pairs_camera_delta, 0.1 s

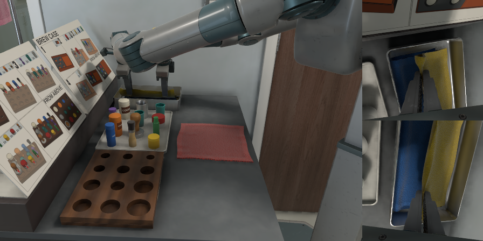R -72 -127 1345, 1 68 73, 5 -73 68, 5. L -232 -134 1353, 0 68 73, 6 -73 68, 5. Base. Camera 571, 1 -89 -46

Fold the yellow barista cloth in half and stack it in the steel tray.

R: position x=+0 y=+15 z=+1 rotation rx=-0.1 ry=+0.0 rz=-0.1 grip=-2 | L: position x=-1 y=+14 z=+2 rotation rx=+0.0 ry=+0.0 rz=-0.1 grip=-3 | base forward=+0 left=+0 turn_left=+0.0
